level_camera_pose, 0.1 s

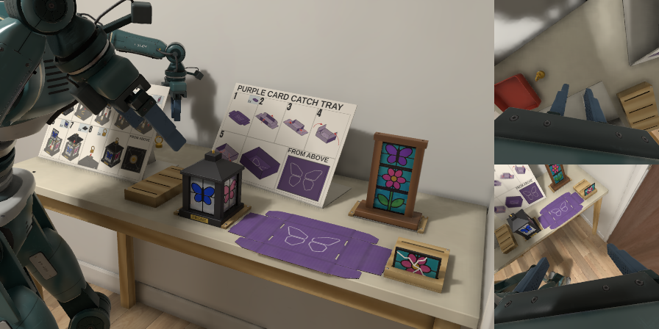R -121 186 631, 50 77 40, 62 1 -79, 110. L -219 410 1544, -1 100 0, 36 0 -93, 30. Base. Camera 1352, 2 35 94, 100 -5 0
R470547408550577540562501421110 L445602636499600500536500407030 B500500500

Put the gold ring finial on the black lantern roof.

L437607646499600500528501404030
